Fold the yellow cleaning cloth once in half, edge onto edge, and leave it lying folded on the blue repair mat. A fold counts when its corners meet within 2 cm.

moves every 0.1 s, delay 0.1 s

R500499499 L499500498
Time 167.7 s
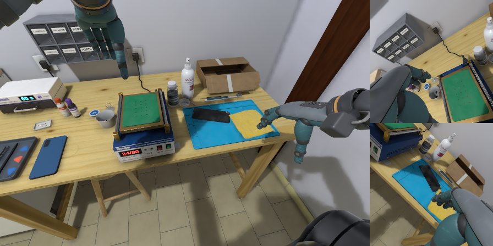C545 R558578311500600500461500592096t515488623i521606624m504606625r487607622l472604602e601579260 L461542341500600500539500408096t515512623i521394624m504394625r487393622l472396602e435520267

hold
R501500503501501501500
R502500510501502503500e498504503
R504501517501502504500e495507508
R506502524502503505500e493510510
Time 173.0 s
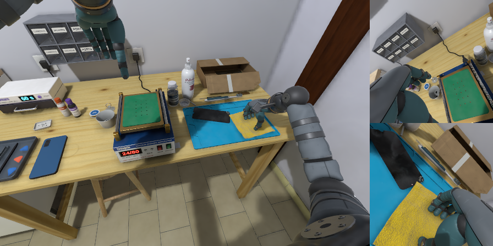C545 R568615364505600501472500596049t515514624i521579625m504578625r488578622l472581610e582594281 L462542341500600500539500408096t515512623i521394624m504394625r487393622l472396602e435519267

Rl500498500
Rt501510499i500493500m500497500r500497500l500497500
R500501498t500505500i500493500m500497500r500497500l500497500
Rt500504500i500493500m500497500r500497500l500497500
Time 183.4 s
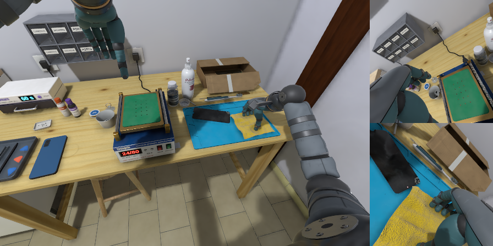C545 R568615367505600501478500597071t515504625i521591626m504589625r488588622l472590609e581593283 L461542341500600500539500408096t515512623i521394624m504394625r487393622l472396602e435519267

Rt501506500r500497500
Rt500504500m500498500r500496500l500496500
Rt500503500
R500499499t500501500i500499500m500501500r500499500l500499500
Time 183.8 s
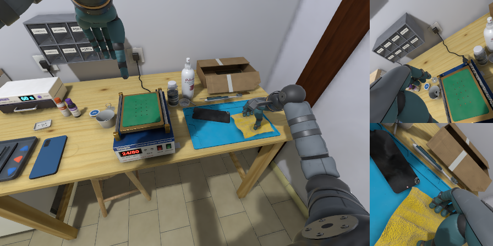C545 R568615367505600501478500597064t515508625i521588626m504585625r488584622l472586609e581593283 L461542341500600500539500408096t515512623i521394624m504394625r487393622l472396602e435519267

R500496499t500500499r500503500l500503500
R499494498500499500500t500495499i500503499m500506500r500508500l500507499
R498494497500497500500t500496499i500500499m500502500r500505500l500505500
R498495496500496500500t500498500i500501500m500502500r500503500
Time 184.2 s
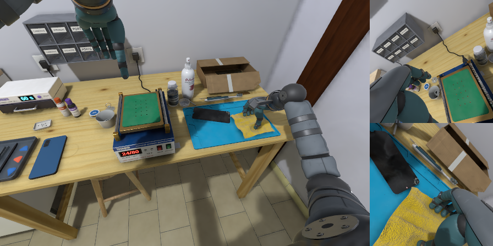C545 R568614366505600501477500597065t515507624i521588626m504587625r488586622l472589609e581593283 L462542341500600500539500408096t515512623i521394624m504394625r487393622l472396602e435519266

hold
Rl500501500
R500499499t500502500m500499500l500501500
Rr500497500l500499500
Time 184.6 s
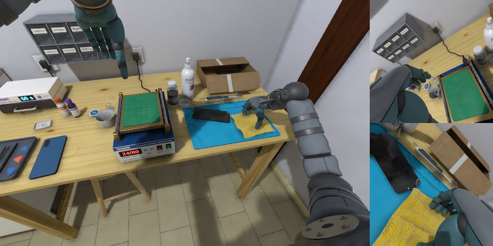C545 R568613366505600501474500596069t515505624i521589626m504589625r488589622l473589609e582592283 L461542341500600500539500408096t515512623i521394624m504394625r487393622l472396602e435519266

Rt500507500i500498500m500498500
Rt500502500m500497500r500498500
Rt500502500i501500500m500499500r500496500l499501499
Rt500506500i500497500m500498500r500497500l499500499
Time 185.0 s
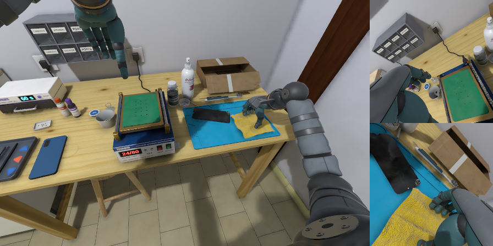C545 R568613366505600501474500596063t515510624i521588626m504587625r488587622l473585610e582592283 L461542341500600500539500408096t515512623i521394624m504394625r487393622l472396602e435519266

Rt500501500i500496500m500497500l499501499
Rl499502498
Rt500502500i500500499m500499500r500497500l499501498
Rt501508500i500498500m500499500l500499498
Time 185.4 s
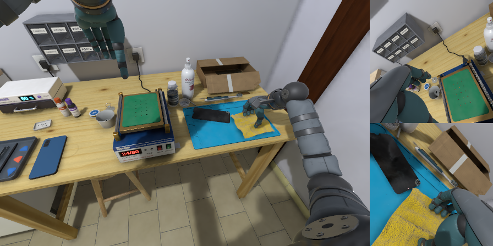C545 R568613366505600501474500596057t515512624i521585626m504584625r488584622l473582611e582592283 L461542341500600500539500408096t515512623i521394624m504394625r487393622l472396602e435519266

Rt500502500i500496500m500496500r500497500l500501499
Rt500503500i500497500m500498500l500499500
Rt500498500i500498500m500498500
Rt500499500r500497500l500496500
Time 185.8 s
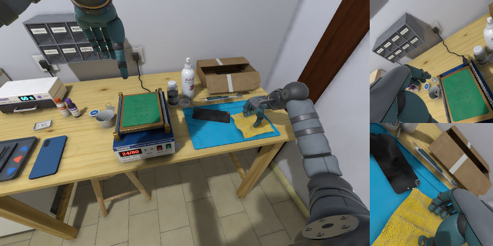C545 R568613366505600501474500596050t515516624i521581625m504581625r488580622l473583609e582592283 L461542341500600500539500408096t515512623i521394624m504394625r487393622l472396602e435519266

Rt500504500i500497500m500499500r500495500l500495500
R500500499t500502500m500497500r500497500l500498500
R500501499t500504500i500495500m500495500r500496500l500497500
Ri500495500m500495500r500498500
R499500498t500499500i501500500m499500500
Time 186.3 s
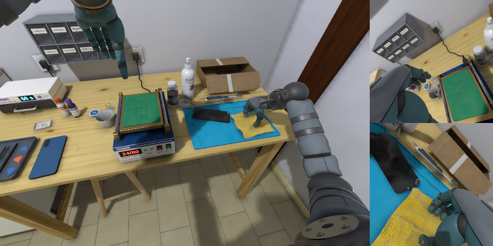C545 R568613366505600501474500596046t515518624i521578625m504579625r488577622l472579609e582592283 L461542341500600500539500408096t515512623i521394624m504394625r487393622l472396602e435519266

Rt500505500i500498500m500499500
Rt500501500m500497500r500499500l500499500
Rt500504500i500495500m500495500r500497500l500497500
R500500499t500499500i500499500m500498500r500496500l500496500
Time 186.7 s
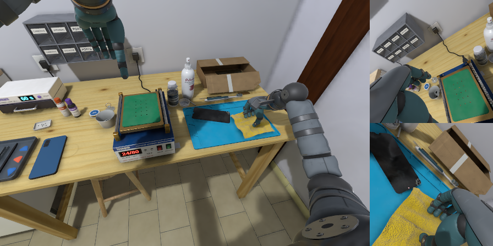C545 R568614366505600501474500596039t515521624i521574625m504575625r488575622l472577609e582592283 L461542341500600500539500408096t515512623i521394624m504394625r487393622l472396602e435519266

R500502499t500505499i500498500
R499503498t500502500i500498500m500498500
R499503498t500503500m500499500r500496500l500496500
R500502499t500506499i500496499m500497499l500496500
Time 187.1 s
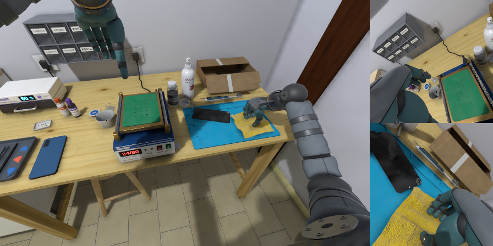C545 R568615366505600501474500596033t515524624i521572625m504573625r488571622l472573609e582593282 L461542341500600500539500408096t515512623i521394624m504394625r487393622l472396602e435519266

R500501498t500511498i500494499m500496499r500496500l500496500
R500501497r500497500
R500501496i500495499m500497500l500498500
R501501495t500504499i500495499m500497500r500497500l500497500
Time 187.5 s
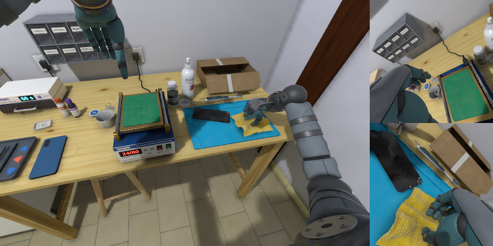C545 R568615366505600501474500596020t515532623i521567625m504569624r488566622l472568609e582593282 L461542341500600500539500408096t515512623i521394624m504394625r487393622l472396602e435519266

R501500495
R500500495t500503500i500495500m500498500r500498500l500497500
R500500496m500498500r500498500
Rt500502500i500496500r500498500l500498500
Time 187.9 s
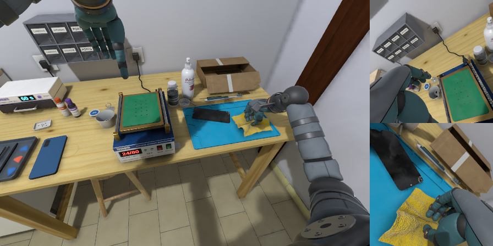C545 R568615364505600501474500596013t516536622i521564624m504566624r488563622l472565609e582594281 L462542341500600500539500408096t515512623i521394624m504394625r487393622l472396602e435519266

Rt500503499i500495499m500497500r500497500l500497500
Rr500497500
Ri500496499m500498500
Rt500502500r500498500l501499500
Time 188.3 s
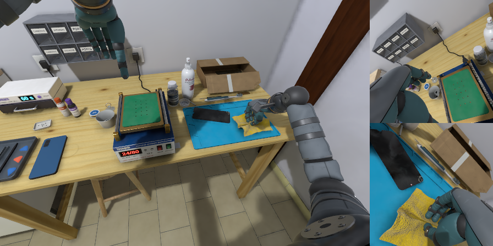C545 R568615364504600501474500596008t516539621i521561624m504563624r488560622l472562609e582594281 L462542341500600500539500408096t515512623i521394624m504394625r487393622l472396602e435519266

Rm500499500
Rt500498501i500499500r500501500l500501500
R500500499t500492502i500502501m500502501r500505500l500504500
Rt499486503i500507501m500506501r500509500l500509500
R499500500t499488502i500508501r500508500
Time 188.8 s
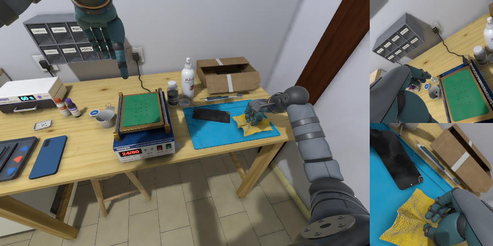C545 R568615364504600501474500596008t516538622i521560624m504562624r488560622l472563609e582594281 L462542341500600500539500408096t515512623i521394624m504394625r487393622l472396602e435519267

Ri500509501
Rt500494501i500507501
Rt500495501i500506501m500501500
Rt500494501i500507501m500502500r500501500l500501500
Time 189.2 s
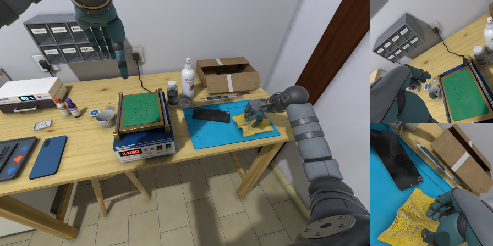C545 R568615364505600501474500596023t515528624i521566625m504567625r488568622l473570609e582593281 L461542341500600500539500408096t515512623i521394624m504394625r487393622l472396602e435519267

Rt500492501i500508501m500503500r500503500l500503500
R500501500
Rt500493500
Rt500492500i500506500m500502500r500502500l500502500
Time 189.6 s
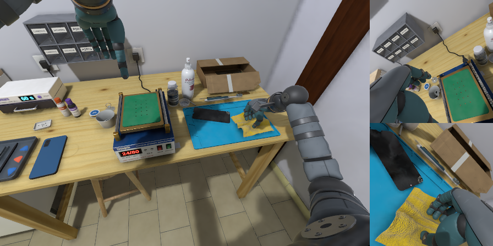C545 R568615365505600501474500596032t515524624i521571625m504570625r488571622l473573609e582593282 L461542341500600500539500408096t515512623i521394624m504394625r487393622l472396602e435519267

Rt500491500i500507500m500503500r500502500l500503500
R499501500i500508500r500502500
R499499500
R499498499t500499500i500502500l500499500
